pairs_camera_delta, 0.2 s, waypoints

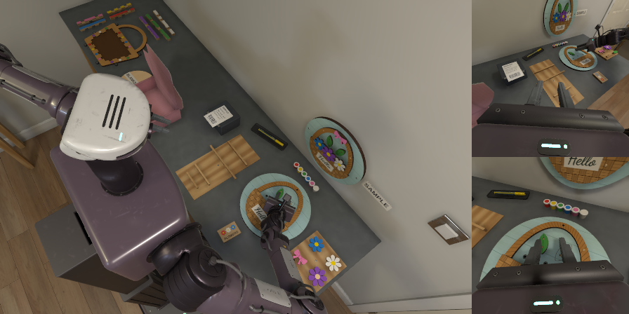R 196 166 1225, 33 -33 88, 90 40 -18, 36. L -262 -116 1134, 84 27 48, -1 88 -47, 30. Base. Camera 2063, 4 -47 -88

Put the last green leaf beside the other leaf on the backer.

R: position x=+10 y=+45 z=-26 rotation rx=+0.8 ry=-4.5 rz=-7.8 grip=+4 | L: position x=+1 y=+1 z=-1 rotation rx=+0.1 ry=+0.0 rz=+0.0 | base forward=+0 left=+0 turn_left=+0.0
